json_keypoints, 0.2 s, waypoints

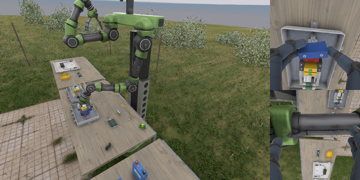R 240 -241 1631, 0 0 -100, 100 0 0, 126, tips 0 -75 146, 12 74 147, -12 74 147. L 538 30 1012, 1 0 -100, 99 -14 1, 44, tips 0 31 145, 12 -25 145, -12 -36 147. Base. Camera 814 943 1800, -58 -62 -54, -75 66 4
{"right": {"points": [240.5, -240.5, 1750.7, 167.2, -240.6, 1630.8, 313.3, -240.5, 1630.5], "thumb": [0.0, -74.8, 145.6], "index": [11.5, 73.6, 146.7], "middle": [-11.5, 73.6, 146.7]}, "left": {"points": [537.2, 29.4, 1131.8, 570.0, 25.1, 1012.1, 506.5, 34.2, 1011.6], "thumb": [0.0, 30.9, 144.9], "index": [11.5, -24.5, 145.2], "middle": [-11.5, -36.2, 146.7]}, "base": [0.0, 0.0, 0.000]}

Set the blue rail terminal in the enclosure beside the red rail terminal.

{"right": {"points": [240.6, -240.1, 1750.8, 167.5, -240.2, 1630.9, 313.6, -240.2, 1630.8]}, "left": {"points": [526.8, -27.4, 1101.8, 551.3, -35.1, 982.0, 503.8, -20.1, 981.7], "thumb": [0.0, 23.1, 143.5], "index": [11.5, -24.0, 145.2], "middle": [-11.5, -24.1, 144.7]}, "base": [-0.3, 0.2, 0.000]}
